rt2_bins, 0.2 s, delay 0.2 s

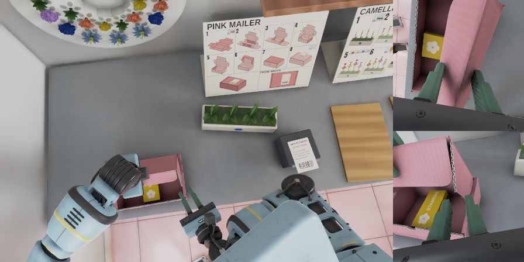R 419 6 148, 93 7 -37, 6 -100 -4, 20. L 525 115 182, 8 -3 -100, 96 -27 8, 40. Base. Camera 369 -1 1015, 24 -12 -96, -43 -90 0

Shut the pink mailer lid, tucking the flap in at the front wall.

0 133 115 129 100 134 120 194 117 131 117 120 100 127 166 128 128 128
